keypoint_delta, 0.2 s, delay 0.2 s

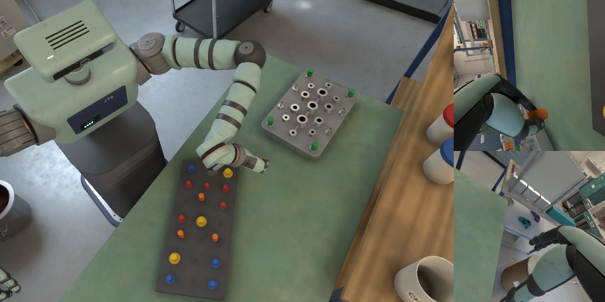R -375 574 113, 0 100 0, 51 0 -86, 81, tips 13 -10 103, 18 89 104, 3 90 105. L 113 856 474, 36 71 60, -86 0 52, 4, tips 13 -27 104, 13 -50 104, 6 -38 53. Base. Camera 908, 1 86 51, 100 -1 0

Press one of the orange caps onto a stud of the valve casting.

R500500501t500500500 L499506501505499498497499502t500492498i501508497m500501501 B500500500
